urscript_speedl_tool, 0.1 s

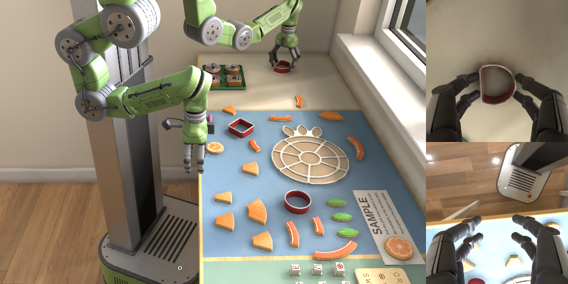R -37 756 924, 0 100 0, 5 0 100, 53, tips 18 -34 146, 18 35 146, -18 35 146, -18 -35 147. L 323 800 1656, -1 100 0, 85 0 -52, 62, tips 19 39 146, 18 -39 146, -18 -39 146, -18 38 146. Base. Camera 825, 1 60 80, 100 -2 0

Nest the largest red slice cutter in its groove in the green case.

speedl(in_tool([0.000, 0.000, 0.000, 0.00, 0.00, 0.00]), a=5) # right
rq_move(147) # right
set_thumb([0.000, 0.000, 0.000]) # right
set_index([0.000, 0.000, 0.000]) # right
set_middle([0.000, 0.000, 0.000]) # right
set_ring([0.000, 0.000, 0.000]) # right
speedl(in_tool([0.000, 0.000, 0.000, 0.00, 0.00, 0.00]), a=5) # left
rq_move(169) # left
set_thumb([0.000, -0.010, 0.001]) # left
set_index([0.000, 0.000, 0.000]) # left
set_middle([0.000, 0.010, 0.001]) # left
set_ring([0.000, -0.010, 0.001]) # left
set_base([0.000, 0.000, 0.00])
